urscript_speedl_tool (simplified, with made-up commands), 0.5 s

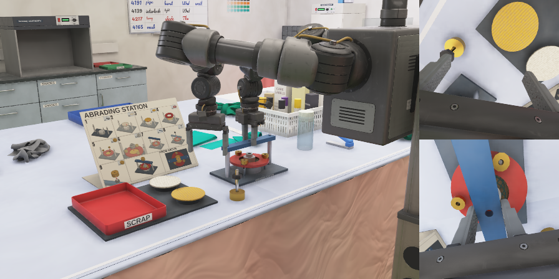R 144 467 1600, 0 100 1, 62 0 -78, 36. L -14 425 1361, 0 100 0, -93 0 37, 110. Base. Camera 596, 0 28 96, 100 2 0

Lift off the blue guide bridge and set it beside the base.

right: speedl(in_tool([0.000, 0.049, -0.074, 0.00, 0.00, 0.00]), a=5)
right: rq_move(200)
left: speedl(in_tool([0.000, 0.000, 0.000, 0.00, 0.00, 0.00]), a=5)
left: rq_move(0)
set_base([0.000, 0.000, 0.000])
